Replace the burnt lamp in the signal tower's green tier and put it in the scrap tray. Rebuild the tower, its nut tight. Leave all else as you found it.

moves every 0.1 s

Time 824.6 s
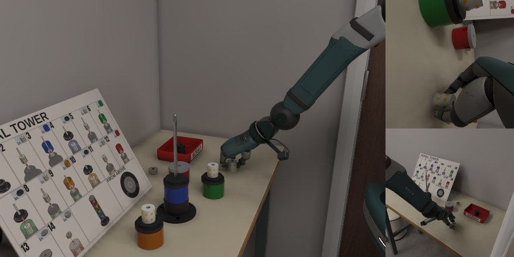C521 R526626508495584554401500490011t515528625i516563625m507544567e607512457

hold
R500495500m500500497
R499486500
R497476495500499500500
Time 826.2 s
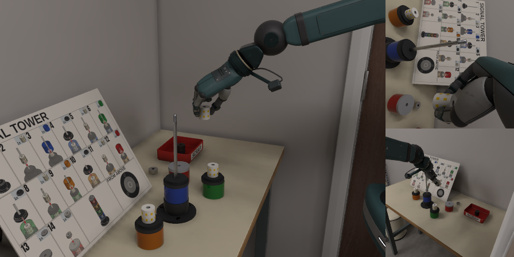C521 R504574475478584550409501459011t515528624i515563625m507545562e625510446

R475469461500491501500
R475472460500491500500
R475475460500491500500
R477481464500492500500
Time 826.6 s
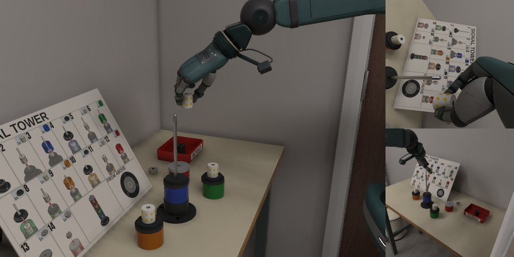C521 R492561457471584546416501446011t515528624i515563625m507545562e619510446

R482489470500494501500
R488498479499496501500
R494507489
R498511496
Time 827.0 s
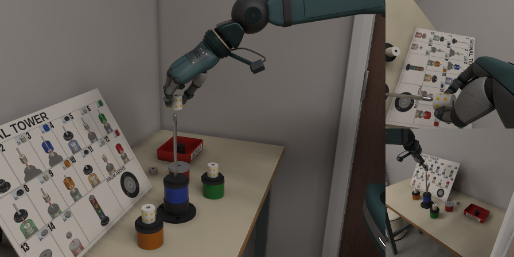C521 R487561450469584544418500442011t515528624i515563625m507545562e614510446

hold
hold
hold
R500501499
R499503499
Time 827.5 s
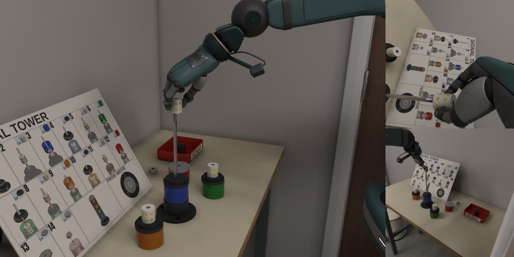C521 R487562450468584544418500442011t515528624i515563625m507545562e614510446

R499505500
R500506500
R500506500
R500505500
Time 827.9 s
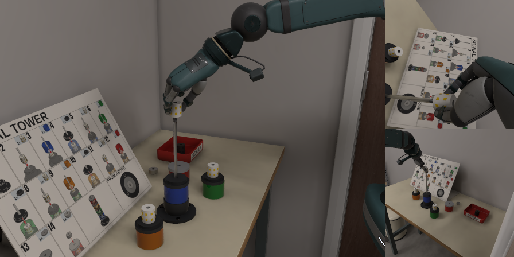C521 R487564450468584544418500442011t515528624i515563625m507545562e614510446

R500506500
R500506500
R500505500
R500505500
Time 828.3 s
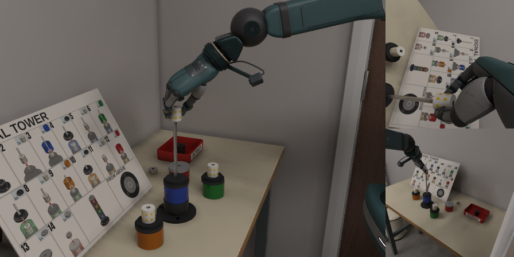C521 R487567450468584544418500442011t515528624i515563625m507545562e613510446

R501506500
R500506500
R500505500
Rt504517495
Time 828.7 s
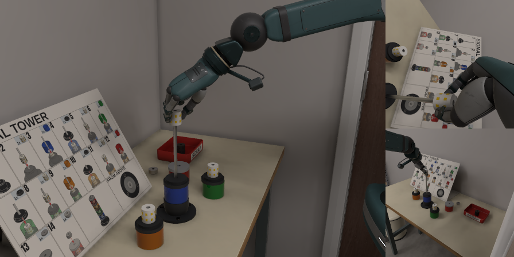C521 R487569450468584544419500442011t515528624i515563625m507545562e613510446

hold
hold
hold
R501509500
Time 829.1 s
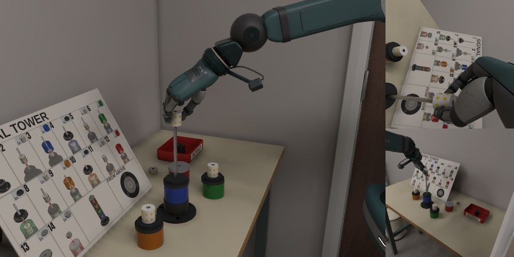C521 R487569450468584544418500442011t516528624i515563625m507545562e613510446

R500519500
R500527500
R501531499
R501532499
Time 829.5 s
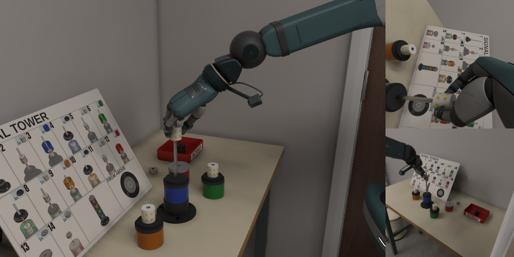C521 R487580450468584544418500442011t516528624i515564625m507545562e611511446

R500532499
R500532500
R500532500
R501529499
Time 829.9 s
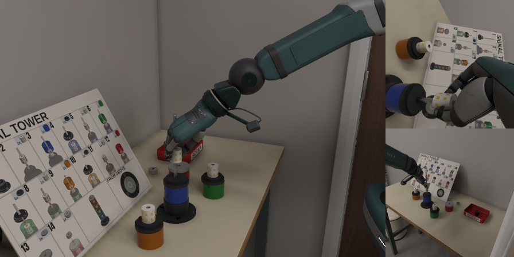C521 R487593450468584544418500442011t516528624i515564625m507545562e606512446

R501525499
R501519499
R500513499
R500507499
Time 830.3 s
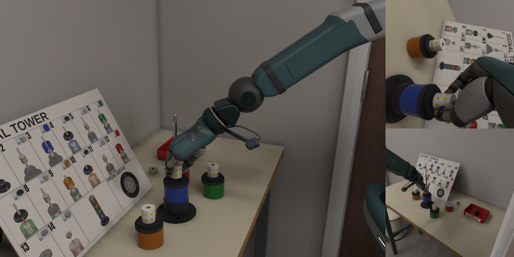C521 R487602450468584544419500442011t516528624i515564625m507545562e603513446

hold
Rt501516495
hold
Rt502512497i502488497
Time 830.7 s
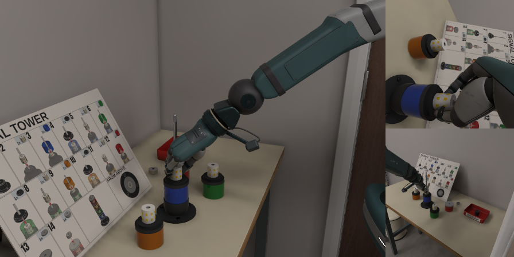C521 R487602450468584544419500442011t515528624i515564625m507545562e602513446

Rt501504499i500496499
Rt501499500i500501500
Rt501497500i500503500
Rt501495500i501505500
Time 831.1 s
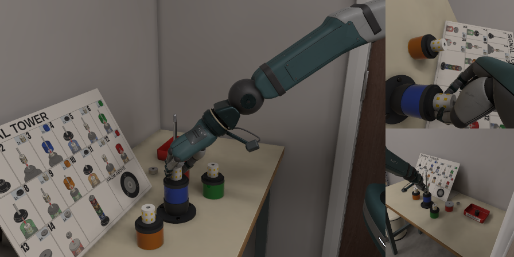C521 R487602450468584544419500442014t515526624i515566626m507545562e602513446

Rt500484500i500517500m500499505
Rt500478500i500524500m500499506
Ri500518500m500500506
Rm500500506
